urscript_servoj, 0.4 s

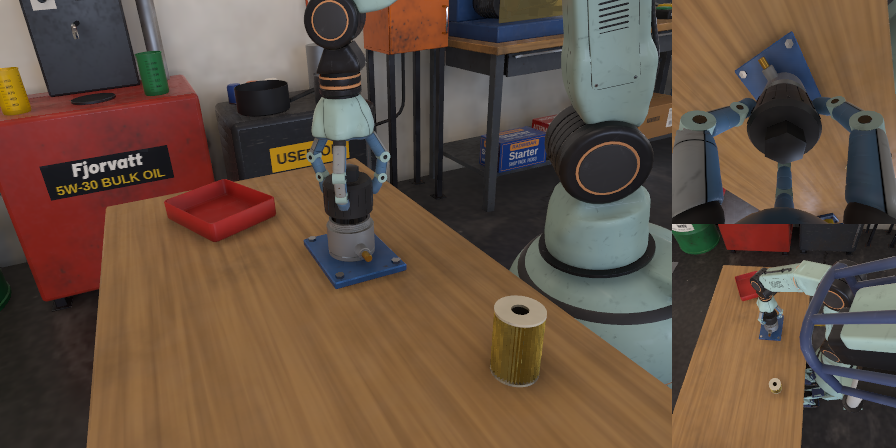R joints 33 -7 122 7 55 -153, 278 -175 120, 0 0 -100, -45 90 0, 69, tips 0 -43 146, 38 22 146, -35 21 146. Torso joints 182. Base. Camera 575 506 427, -33 -83 -44, -91 41 -8
servoj([0.5684, -0.1135, 2.1371, 0.1205, 0.9580, -2.6626])
rq_move(131)
set_thumb([0.000, -0.043, 0.146])
set_index([0.038, 0.022, 0.146])
set_middle([-0.035, 0.021, 0.146])
set_torso([0.182])
set_base([0.000, 0.000, 0.0000])

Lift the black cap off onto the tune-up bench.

servoj([0.5567, -0.0840, 1.9476, 0.1079, 1.1148, -2.6435])
rq_move(159)
set_thumb([0.000, -0.025, 0.142])
set_index([0.017, 0.007, 0.140])
set_middle([-0.016, 0.011, 0.140])
set_base([0.000, 0.000, 0.0001])
